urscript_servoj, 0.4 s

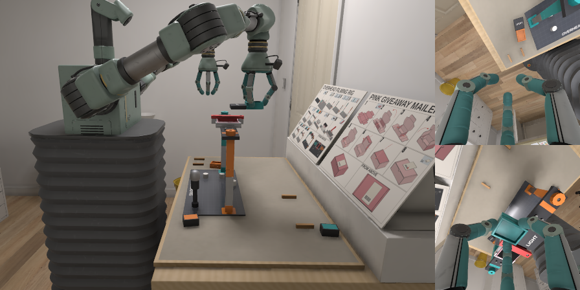R joints 118 19 -97 80 -105 120 17, 517 -79 345, 0 0 -100, -100 -5 0, 42, tips 0 -28 145, 26 15 146, -25 14 146. L joints 139 67 -110 116 -111 133 -86, 356 358 337, -1 0 -100, 5 -100 0, 36, tips 0 26 146, 22 -13 147, -23 -13 147. Torso joints 424. Base. Camera 391 -1045 455, 1 97 -25, 100 -1 1
servoj([2.0675, 0.3316, -1.6906, 1.3920, -1.8309, 2.0909, 0.2980]) # right
rq_move(180) # right
set_thumb([0.000, -0.028, 0.145]) # right
set_index([0.026, 0.015, 0.146]) # right
set_middle([-0.025, 0.014, 0.146]) # right
servoj([2.4259, 1.1647, -1.9175, 2.0209, -1.9294, 2.3161, -1.5068]) # left
rq_move(190) # left
set_thumb([0.000, 0.026, 0.146]) # left
set_index([0.022, -0.013, 0.147]) # left
set_middle([-0.023, -0.013, 0.147]) # left
set_torso([0.424])
set_base([0.000, 0.000, 0.0000])

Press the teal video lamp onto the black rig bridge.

servoj([2.0360, 0.1004, -1.5847, 1.4007, -1.8122, 2.0512, 0.6083]) # right
rq_move(207) # right
set_thumb([0.000, -0.015, 0.141]) # right
set_index([0.006, 0.006, 0.138]) # right
set_middle([-0.005, 0.006, 0.138]) # right
servoj([2.4256, 1.1637, -1.9163, 2.0217, -1.9284, 2.3156, -1.5046]) # left
set_index([0.023, -0.013, 0.147]) # left
set_base([0.000, 0.000, -0.0002])
